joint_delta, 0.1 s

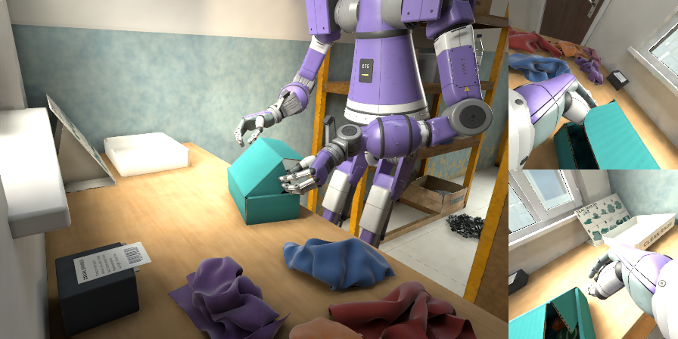R joints -4 39 -32 120 -35 -50 136, 389 -167 897, 62 50 -60, 64 -77 3, 14, tips 15 33 124, 21 63 125, 4 63 125, -12 64 122. L joints 8 27 -42 101 -45 -47 161, 443 112 859, 73 -55 -41, -54 -83 16, 0, tips 16 -37 124, 21 -50 125, 3 -51 124, -13 -50 121. Torso joints 528. Base. Camera 932 722 1155, -51 -79 -33, -84 54 2

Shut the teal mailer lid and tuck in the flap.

R536558474533564468412503t500498500i500500500m500500500r500500500 L501501500500506502500500t502468484i499510496m502511494r501504498 B500500500
